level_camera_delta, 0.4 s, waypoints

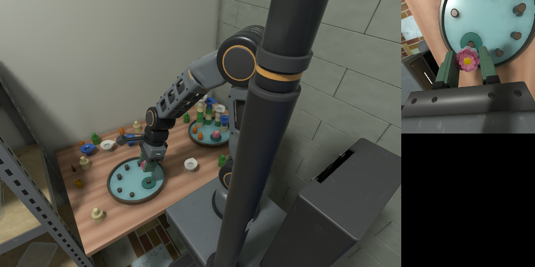R -164 581 513, -30 94 -16, -48 -1 88, 34. Base. Camera 704, 2 65 76, 100 -4 0

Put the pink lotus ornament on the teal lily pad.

R500550500500499500497 B500500500
